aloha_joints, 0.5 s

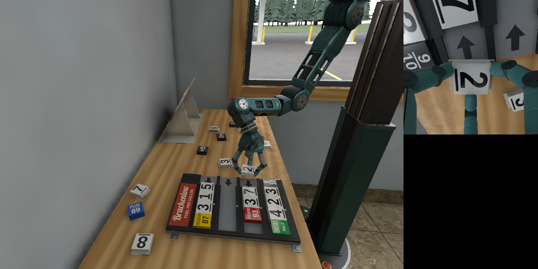R joints -31 24 74 40 -108 82, 398 273 62, 0 0 -100, 76 -66 0, 50, tips 0 -34 152, 32 18 152, -25 15 151. Torso joints 812. Base. Camera 484 976 573, 12 -88 -47, -99 -13 -1
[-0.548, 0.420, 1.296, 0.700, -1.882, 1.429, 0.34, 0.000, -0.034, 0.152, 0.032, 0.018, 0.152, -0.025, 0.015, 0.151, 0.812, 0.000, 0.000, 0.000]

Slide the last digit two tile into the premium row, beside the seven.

[-0.605, 0.512, 1.078, 0.653, -1.871, 1.230, 0.24, 0.000, -0.021, 0.148, 0.016, 0.006, 0.146, -0.016, 0.011, 0.148, 0.812, 0.000, 0.000, 0.000]
